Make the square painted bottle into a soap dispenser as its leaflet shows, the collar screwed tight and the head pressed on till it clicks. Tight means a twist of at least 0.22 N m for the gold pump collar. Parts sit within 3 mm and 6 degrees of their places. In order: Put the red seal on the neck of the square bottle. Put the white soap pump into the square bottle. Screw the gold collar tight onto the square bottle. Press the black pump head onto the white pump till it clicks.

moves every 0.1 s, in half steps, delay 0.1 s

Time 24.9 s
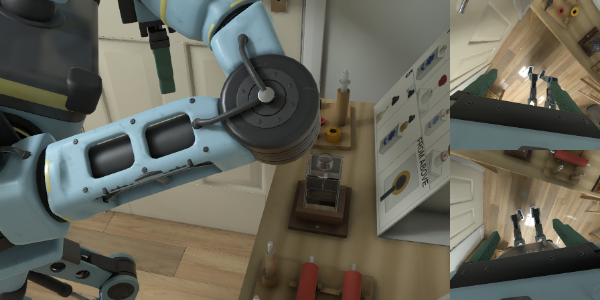C540 R473590405500600501521501402110e510571347 L483588494499600500522500402110e417544531

hold
B500499496
B500495486
B500491472
B500486459
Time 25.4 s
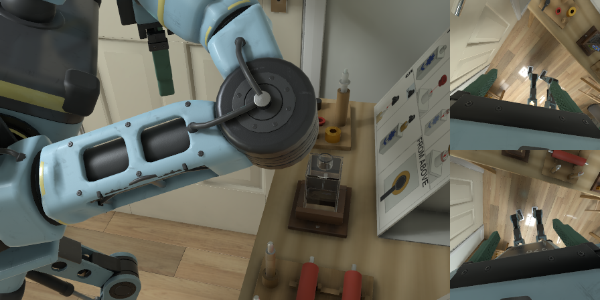C540 R473590400501600501517500402110e508571341 L487588489499600500518500402110e422544528

B500482447
B500479437
B500477431
B500475426
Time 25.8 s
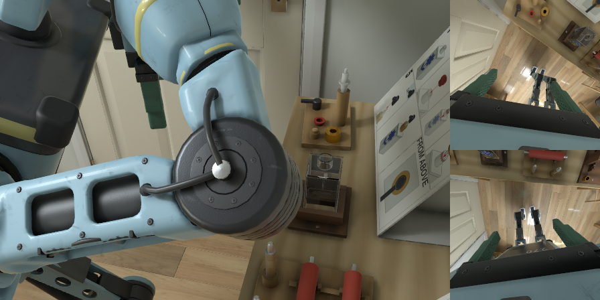C540 R474590381501600501502501400110e501571321 L502588467499600500502500400110e440543518

B500475426
B500475427
B500477431
B500479437
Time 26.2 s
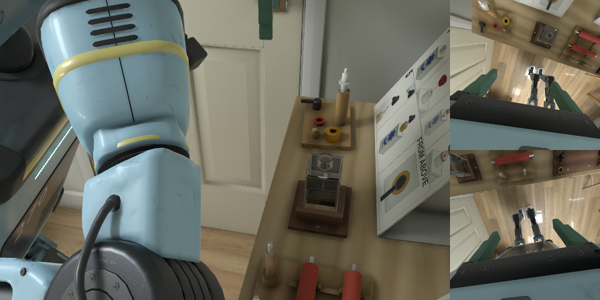C540 R470590354501600501480501402110e483571290 L516588431499600501480500402110e467543495

B500482446
B500486457
B500491471
B500495484
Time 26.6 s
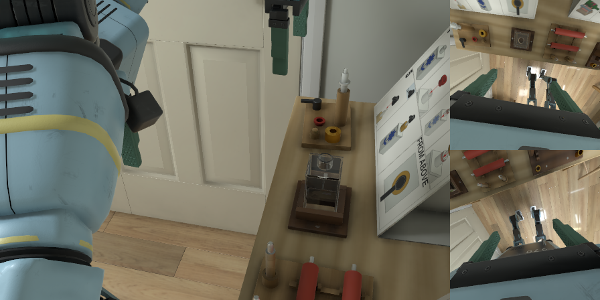C540 R464590336501600501465501406110e466572269 L521588406499600501466501406110e483543474

hold
hold
hold
hold
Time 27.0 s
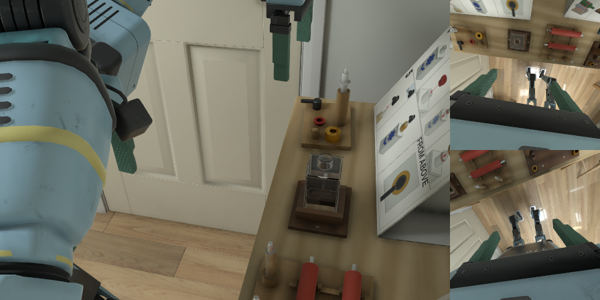C540 R463590335501600500464501407110e462571266 L521588404499600501464500407110e486543471

hold
L503508508
L507520522
L513536543
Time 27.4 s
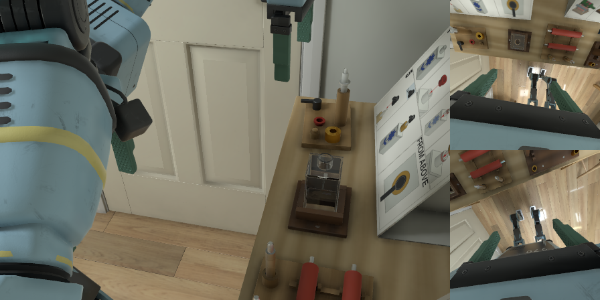C540 R463590335501600500464501407110e462571266 L522589405499600500464500407110e486544471

L518550559
L521560570
L523564574
L525564576500498498500
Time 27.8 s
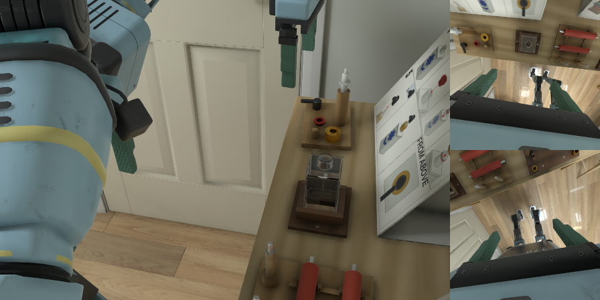C540 R463590335501600500464501407110e462571266 L526601418499600500464500407110e484553480

L525564576500498496460
L525566576499496492460
L525566576497496490460
L525564574497496490460
